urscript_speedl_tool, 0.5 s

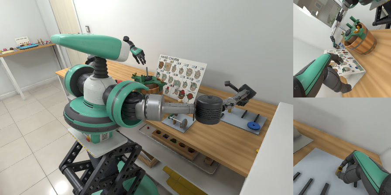R 475 614 837, -24 94 23, 68 0 73, 4, tips 15 33 125, 16 60 126, 7 44 68, -10 40 60, -21 40 54. L -84 445 1299, 37 93 -3, -50 23 83, 76, tips 16 -1 124, 24 -93 126, 6 -92 125, -10 -40 66, -21 -39 60. Base. Camera 669, -5 52 86, 100 9 0

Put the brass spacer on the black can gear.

speedl(in_tool([0.085, -0.009, -0.081, 0.00, 0.00, 0.00]), a=5) # right
rq_move(255) # right
set_thumb([0.000, 0.000, 0.000]) # right
set_index([0.000, 0.000, 0.000]) # right
set_middle([0.000, 0.000, -0.007]) # right
set_ring([0.000, 0.002, -0.003]) # right
set_little([-0.002, 0.002, -0.007]) # right
speedl(in_tool([0.000, 0.000, 0.000, 0.00, 0.00, 0.00]), a=5) # left
rq_move(53) # left
set_thumb([0.000, 0.000, 0.000]) # left
set_index([0.000, 0.000, 0.000]) # left
set_middle([0.000, 0.000, 0.000]) # left
set_ring([0.000, 0.000, 0.000]) # left
set_little([0.000, 0.000, 0.000]) # left
set_base([0.000, 0.000, 0.000])
